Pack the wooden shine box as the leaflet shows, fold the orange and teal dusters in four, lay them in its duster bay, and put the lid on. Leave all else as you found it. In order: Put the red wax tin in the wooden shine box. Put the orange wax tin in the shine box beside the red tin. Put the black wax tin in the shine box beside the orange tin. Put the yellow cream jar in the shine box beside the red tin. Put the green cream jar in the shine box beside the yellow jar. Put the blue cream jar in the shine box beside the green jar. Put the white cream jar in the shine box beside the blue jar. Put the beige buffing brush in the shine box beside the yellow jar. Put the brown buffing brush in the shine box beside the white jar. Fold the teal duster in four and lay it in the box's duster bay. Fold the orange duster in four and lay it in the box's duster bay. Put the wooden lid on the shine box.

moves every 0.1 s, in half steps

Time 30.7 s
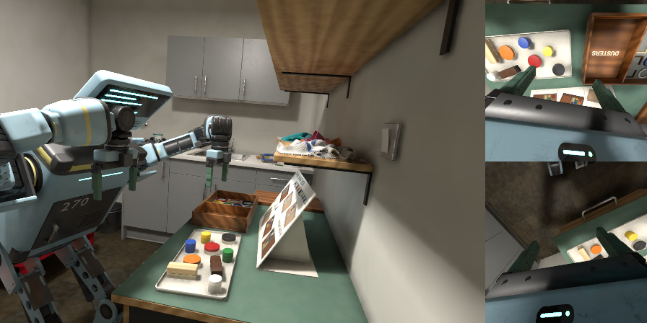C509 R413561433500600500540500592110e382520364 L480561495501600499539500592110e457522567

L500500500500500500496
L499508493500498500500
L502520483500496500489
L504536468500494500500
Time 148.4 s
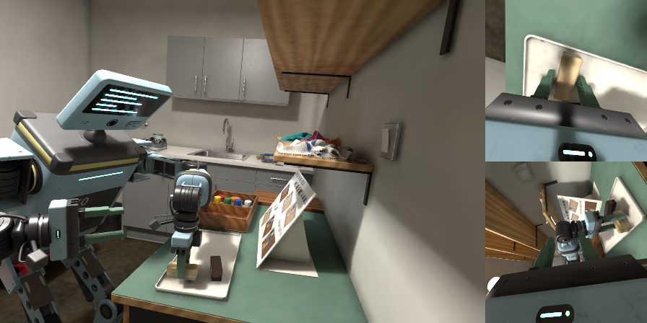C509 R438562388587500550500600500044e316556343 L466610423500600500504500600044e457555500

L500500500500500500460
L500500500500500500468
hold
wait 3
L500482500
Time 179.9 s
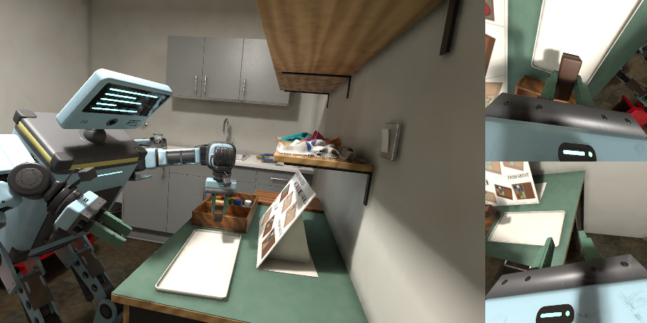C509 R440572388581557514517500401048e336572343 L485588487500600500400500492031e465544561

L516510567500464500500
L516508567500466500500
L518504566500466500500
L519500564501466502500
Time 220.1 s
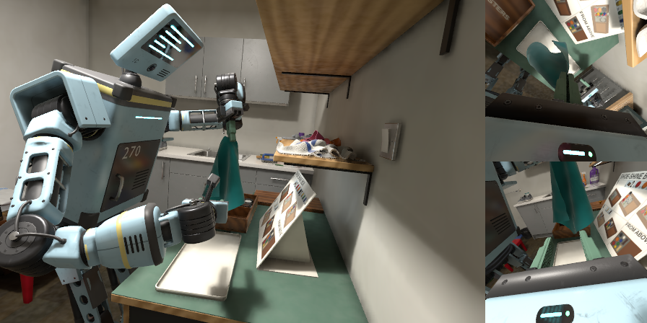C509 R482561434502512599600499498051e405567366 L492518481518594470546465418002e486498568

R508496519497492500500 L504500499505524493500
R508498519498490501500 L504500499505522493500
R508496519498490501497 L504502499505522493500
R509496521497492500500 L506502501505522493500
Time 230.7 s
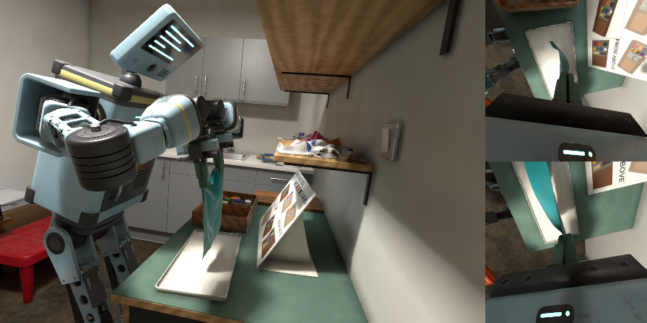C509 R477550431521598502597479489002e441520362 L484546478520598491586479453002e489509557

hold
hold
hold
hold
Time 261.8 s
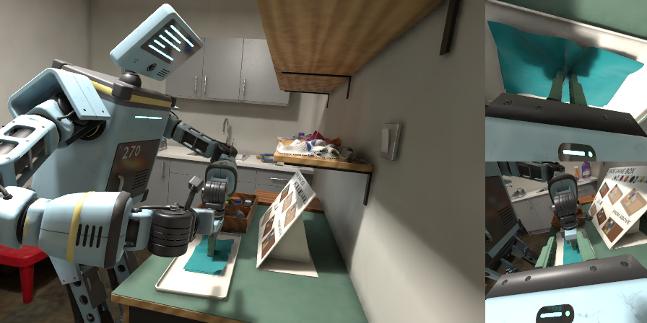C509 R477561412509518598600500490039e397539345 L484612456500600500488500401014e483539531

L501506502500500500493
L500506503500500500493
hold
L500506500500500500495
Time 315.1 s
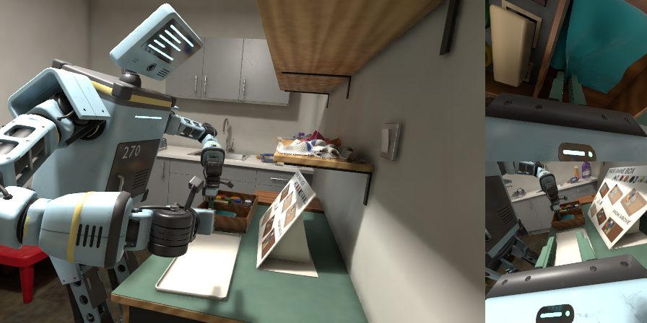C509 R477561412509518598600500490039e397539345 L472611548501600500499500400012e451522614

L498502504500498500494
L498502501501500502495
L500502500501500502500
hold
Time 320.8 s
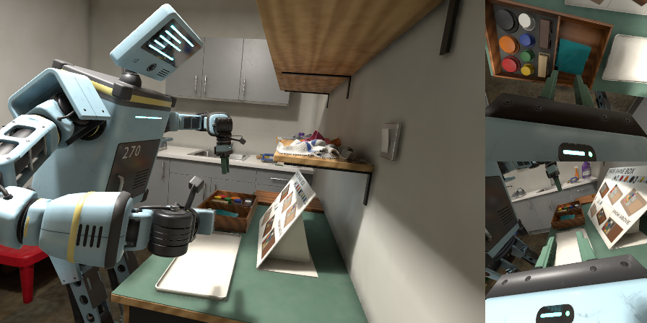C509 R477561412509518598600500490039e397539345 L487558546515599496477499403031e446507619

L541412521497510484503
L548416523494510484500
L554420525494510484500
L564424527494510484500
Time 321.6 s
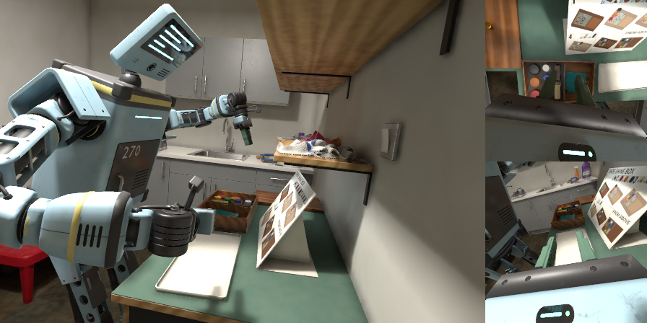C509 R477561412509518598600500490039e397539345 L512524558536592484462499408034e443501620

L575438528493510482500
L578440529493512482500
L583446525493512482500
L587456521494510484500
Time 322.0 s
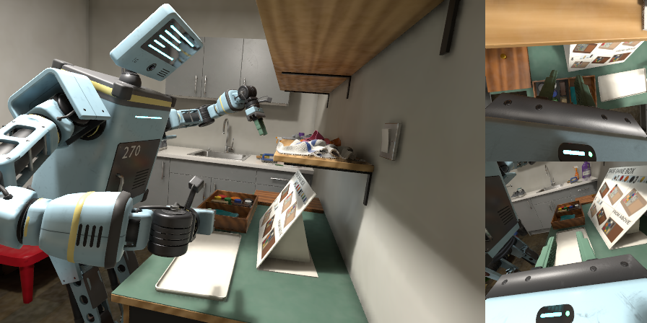C509 R477561412509518598600500490039e397539345 L529511564545586476454499411034e447499617

L594470516495508488500
L599486509496508493500
L600496505498508494500e555484457
L601502502498508494500
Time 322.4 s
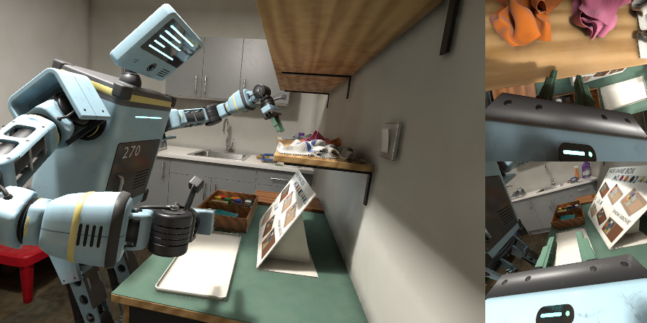C509 R477561412509518598600500490039e397539345 L549507566549582470448499415034e458496609

L598502502498506494500
L589504501498506494500
L578506500498506494500
L560504500499504496500
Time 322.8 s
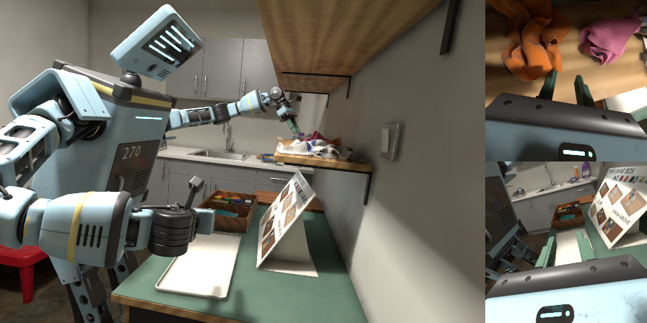C509 R477561412509518598600500490039e397539345 L568507566550579465443499418034e470494597

L541504500500502497500
L523502499
hold
L500500500
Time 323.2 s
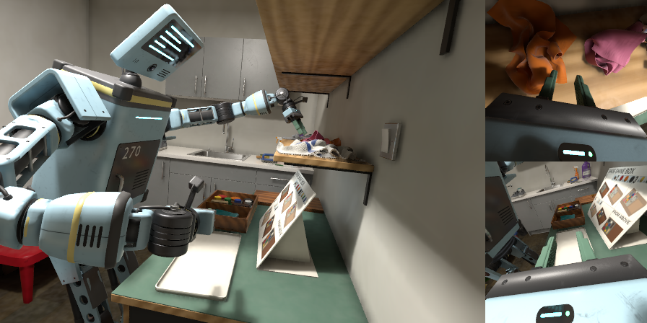C509 R477561412509518598600500490039e397539345 L574508566550579464442500419034e475493591

hold
hold
hold
L500506497
L499510496500500500497
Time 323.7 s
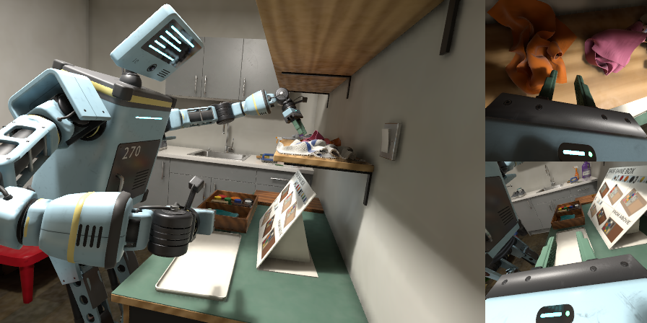C509 R477561412509518598600500490039e397539345 L574508566550579465442500418034e474493591

L498516491
L498520488499500498497
L498524488
L497524490
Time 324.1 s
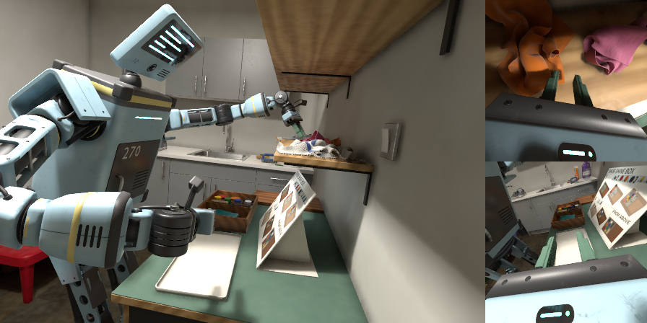C509 R477561412509518598600500490039e397539345 L574512564551578464442500418028e474496593

L498524491
L499524496
L503524500
L504520505
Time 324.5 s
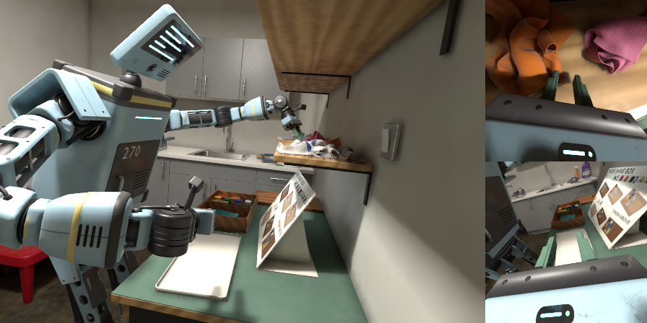C509 R477561412509518598600500490039e397539345 L574517563551578464442500418028e473498595

L504514505
L503508503
L501504502
hold
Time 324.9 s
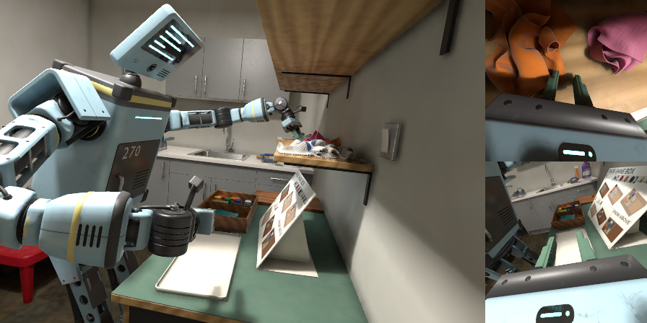C509 R477561412510518598600500490039e397539345 L574519564551578464442500418028e473499595

hold
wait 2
L501504502501500502495
hold
hold
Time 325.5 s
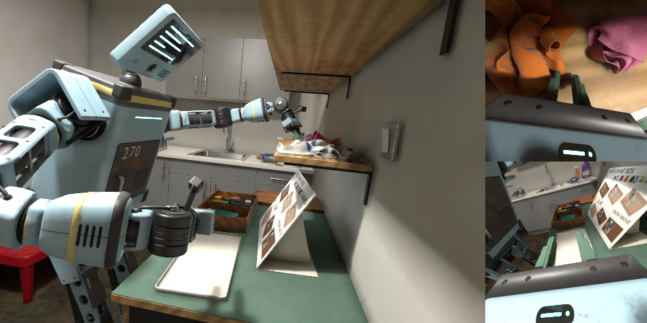C509 R477561412509518598600500490039e397539345 L574519564551578464442500418023e473499595

hold
L500504500500500500497
hold
L500504500500500503496
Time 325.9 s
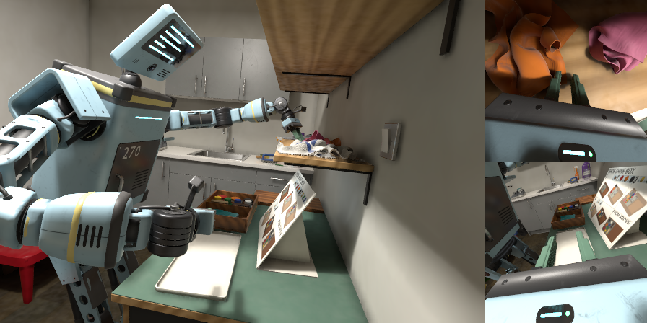C509 R477561412509518598600500490039e397539345 L574519564551578465442501418016e473499595

hold
L499502498500500500484
L500502500
hold
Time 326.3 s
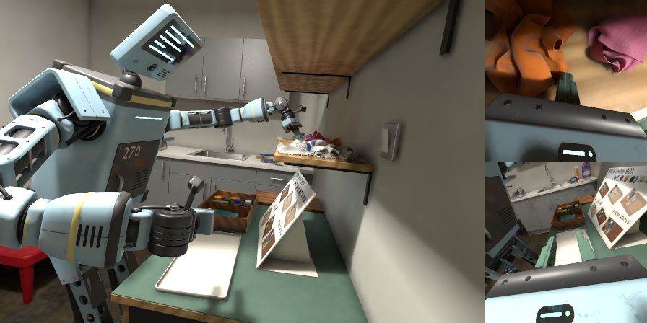C509 R477561412509518598600500490039e397539345 L574519564551578464442500418000e473499595

hold
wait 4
L497496500
L493488498
L487478497
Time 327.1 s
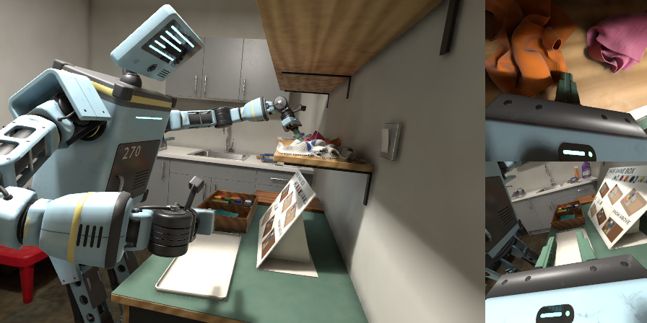C509 R477561412509518598600500490039e397539345 L573517564551579464442500418000e473499595

L483472498
L482472500
L483478501
L486486501
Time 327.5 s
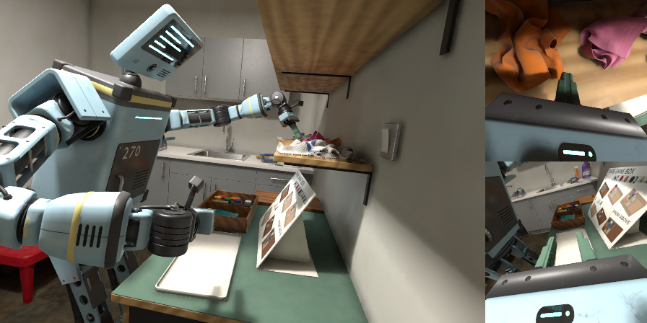C509 R477561412509518598600500490039e397539345 L569512564551578465442500418000e471497597

L491490502
L496494501
hold
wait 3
L504500499500500500510
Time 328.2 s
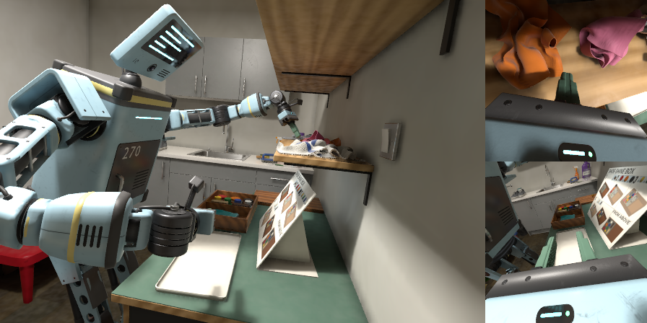C509 R477561412509518598600500490039e397539345 L568511564551578464442500418000e470496598

L509502495502500499521
L513506494504500499500
L516508492506500498519
L519508492505500496500
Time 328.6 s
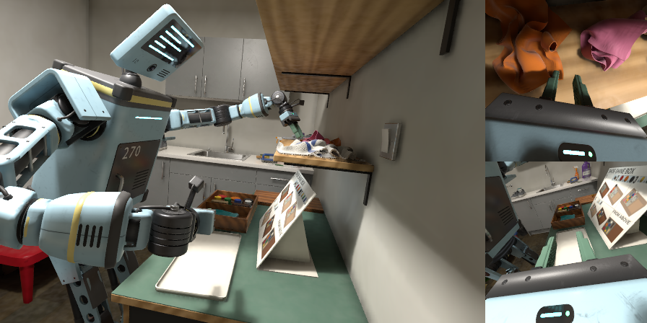C509 R477561412509518598600500490039e397539345 L571512563552579466442503418035e472496596

L518510493505500496503
L512514495
L506518498
L503520500
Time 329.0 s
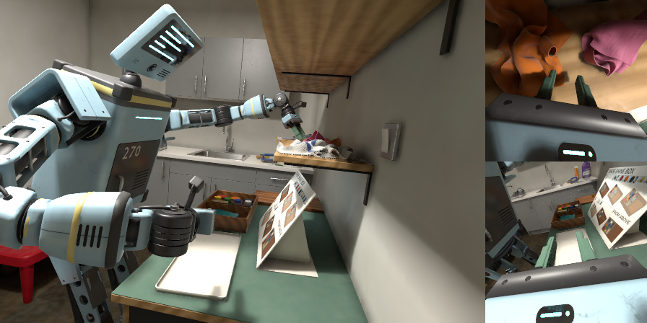C509 R477561412509518598600500490039e397539345 L574515561553579468442505418038e473497594

L501522502
L504518505
L505514506
L504510505
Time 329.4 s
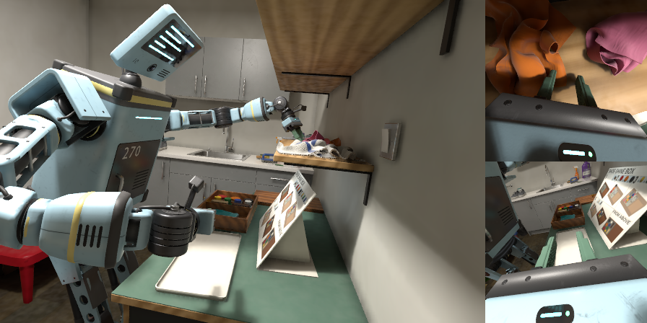C509 R477561412509518598600500490039e397539345 L574519562553579468443505418038e473499595

L504506505
hold
L501504502
hold
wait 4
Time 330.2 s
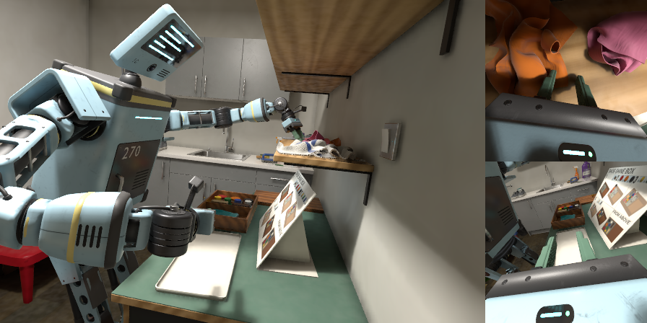C509 R477561412509518598600500490039e397539345 L575519563553578468442505418038e473499595

L501504502500500500496
hold
L501504502501500502497
hold
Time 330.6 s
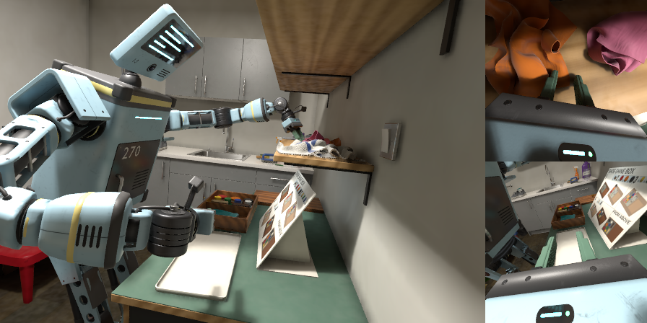C509 R477561412509518598600500490039e397539345 L575519563553578467442505419032e473499595

hold
L503504503502500499500
L503504503502500499496
hold
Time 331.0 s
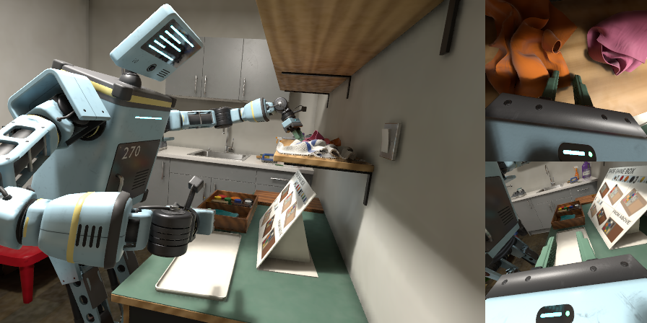C509 R477561412509518598600500490039e397539345 L575519563553578468442505419028e473499595

hold
L501504502500500500496
hold
L501504502500500500496
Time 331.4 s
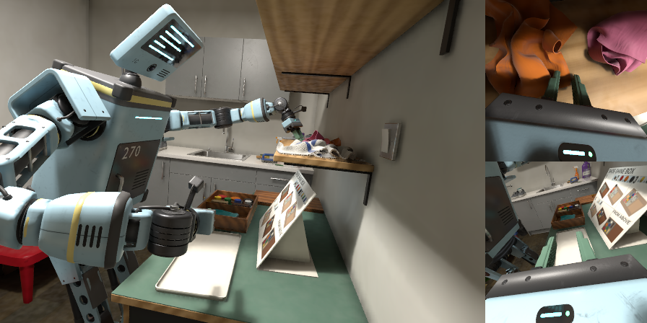C509 R477561412509518598600500490039e397539345 L575519563553578467442505419020e473499595

hold
hold
hold
L500504500501500502497
L500504500501500502497
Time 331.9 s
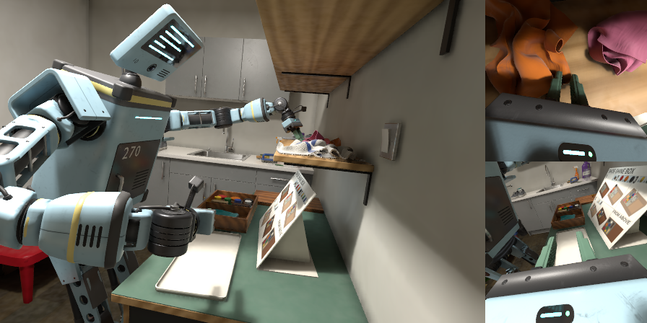C509 R477561412509518598600500490039e397539345 L575519563553578468442506419017e473499595

hold
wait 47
L500504500498500501491
L500504500498500501491
L500504500501500502495
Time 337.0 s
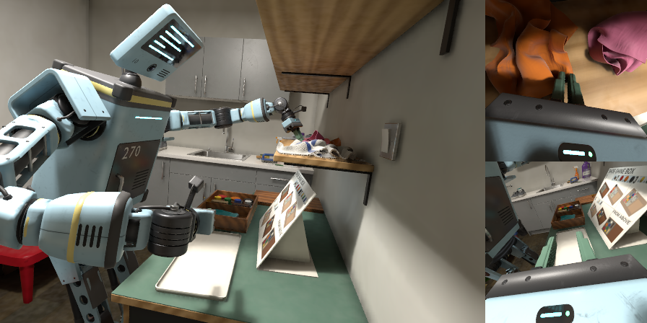C509 R477561412509518598600500490039e397539345 L575519563553578467442505419008e473499595

L500504500501500502500
hold
hold
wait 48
L497496500
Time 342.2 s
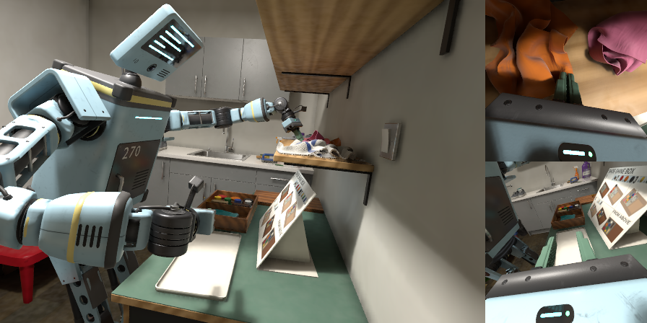C509 R477561412509518598600500490039e397539345 L575519563553578468442505419003e473499595

L494484502
L491470505
L488462507
L482462512501496504500
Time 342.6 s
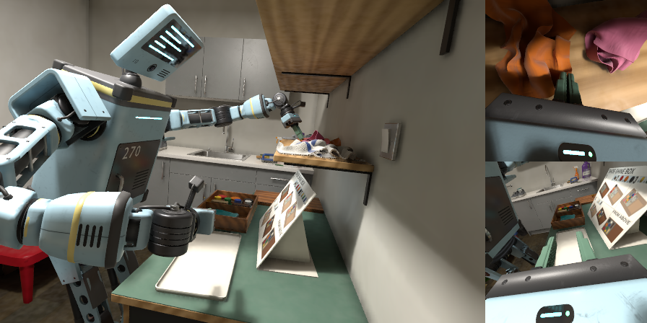C509 R477561412509518598600500490039e397539345 L572513565553579468442505418002e472497595

L477466519502494509500e490474503
L474470522500492510500
L474472522500492510500
L475478520500494510500
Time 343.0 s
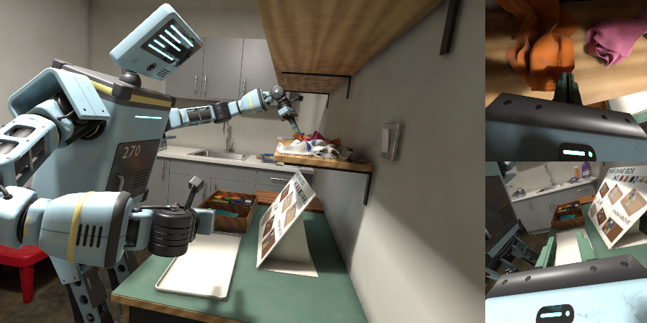C509 R477561412509518598600500490039e397539345 L567506569548583471447502415002e470492596

L478476518501494507500
L485482513501496507500
L489488509501496504500
hold
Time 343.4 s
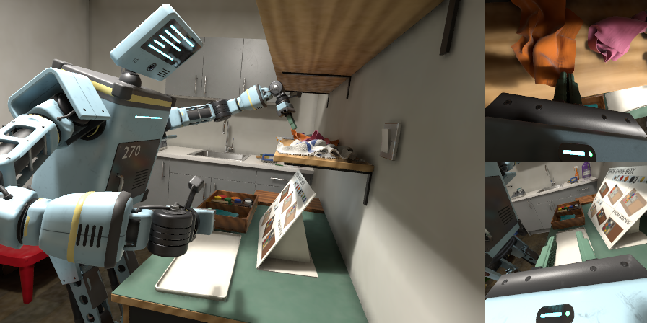C509 R477561412509518598600500490039e397539345 L564503571546584473450500414002e470490597

hold
hold
hold
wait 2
L488496510500498503500
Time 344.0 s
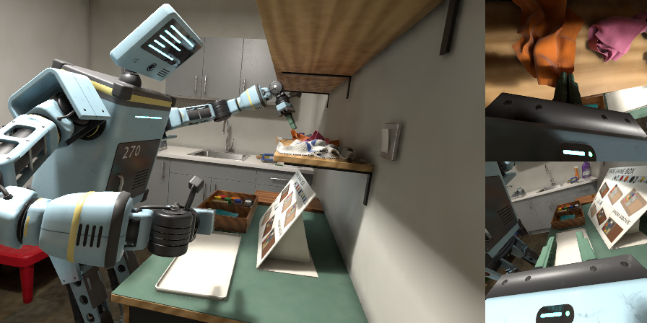C509 R477561412509518598600500490039e397539345 L564503572546585473450500414002e469490597

L471494521502494506500
L456488534504488507500
L445486543505486509500
L439484545505484509500
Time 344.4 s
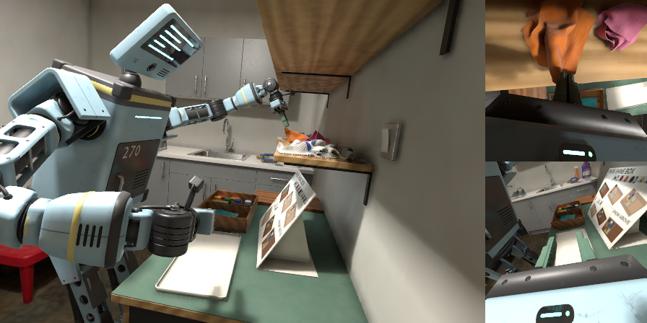C509 R477561412509518598600500490039e397539345 L554500580543588480457500410002e464489602

L436486542505484509500
L434488536503486510500
L432488530503486510500
L428490523502484512500
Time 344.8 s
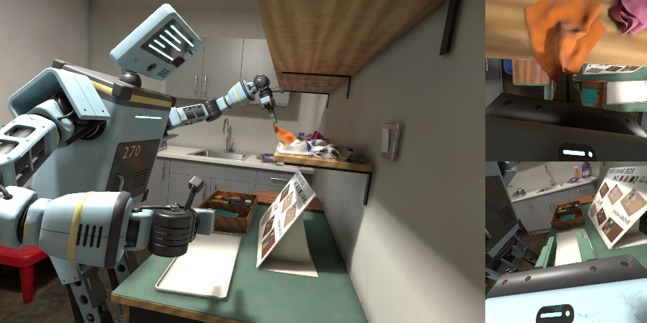C509 R477561412509518598600500490039e397539345 L539498587539591487468500405002e456490610

L425494516500480513500
L421496508500480513500
L422498503500480513500
L422498497497482513500
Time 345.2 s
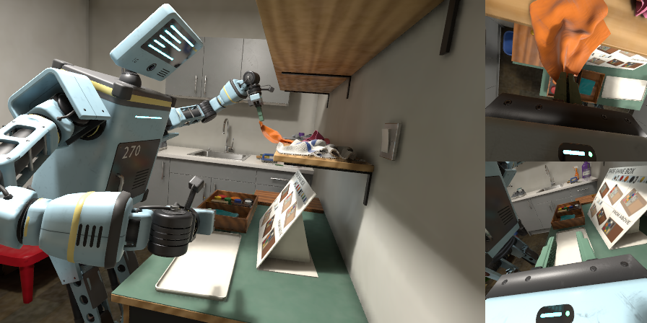C509 R477561412509518598600500490039e397539345 L522497589533594492483498401002e448492615

L424500493497482513500
L426502486499482511500
L429504473499482511500e477502513
L437506459496484511500e487500506
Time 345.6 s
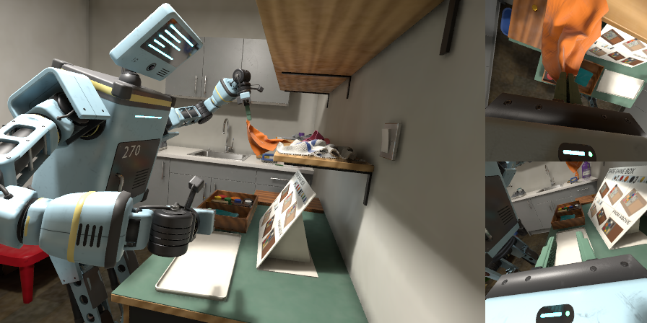C509 R477561412510518598600500490039e397539345 L507497585527596495497496400002e442494619

L450508446493484511500e496498501
L464512434492486509500e506496498
L476510427491488505500e512492495
L482512424493490504500e518490490
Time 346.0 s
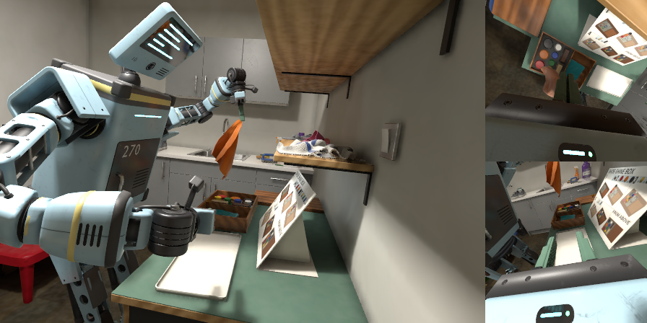C509 R477561412509518598600500490039e397539345 L499500571523597492507491401002e442493619

L484512425493490504500e522490489
L487510425493490504500e524484485
L487512425493490504500e527484483
L487512425493492504500e529484481
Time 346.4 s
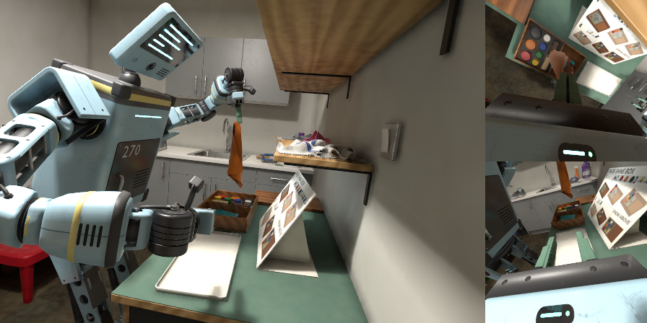C509 R477561412509518598600500490039e397539345 L496502555521597489515486402002e447490616

L487514425493492504500e529486481
L489512426493490501500e529484479
L489512426494490502500e531482475
L490514425494492502500e532482473
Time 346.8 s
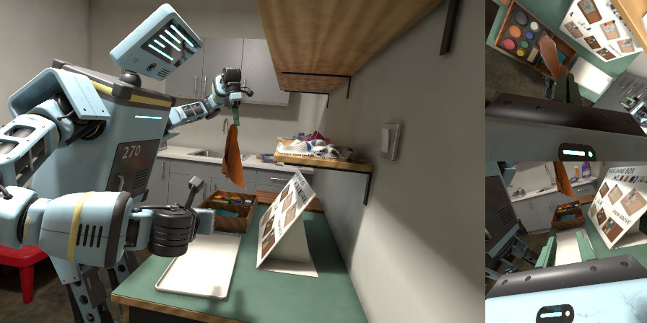C509 R477561412509518598600500490039e397539345 L494505539520597487522482404002e454487610

L492514424491494502500
L493516425491494502500
L494516427493494504500
L496516426494496502500
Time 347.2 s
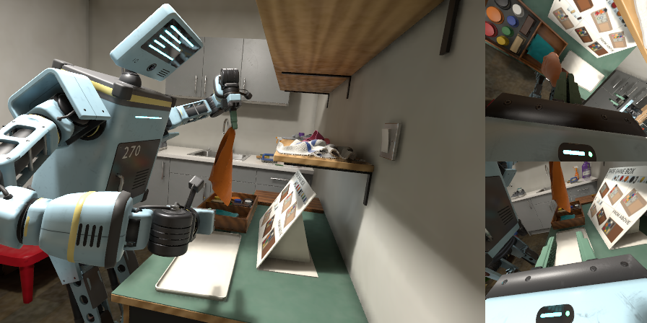C509 R477561412509518598600500490039e397539345 L492509523519597482527478406002e461484603

L494518424494496502500
L494518424493494501500e531484459
L496518426491494502500
L494516427493496504500
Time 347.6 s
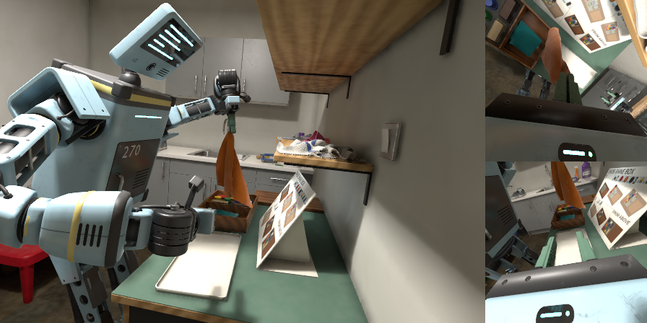C509 R477561412509518598600500490039e397539345 L491512506518596478530473409002e469481593

L496518426494496502500
L497516424493494501500
L497516427493494501500
L495516434494496502500e523492452
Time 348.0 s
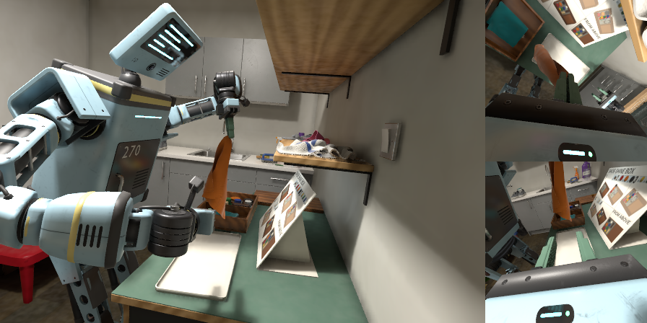C509 R477561412509518598600500490039e397539345 L490516490518595475534470411002e476479582

L494514443494496502500e517490458
L497510456
L499504470497498500500
L499504486
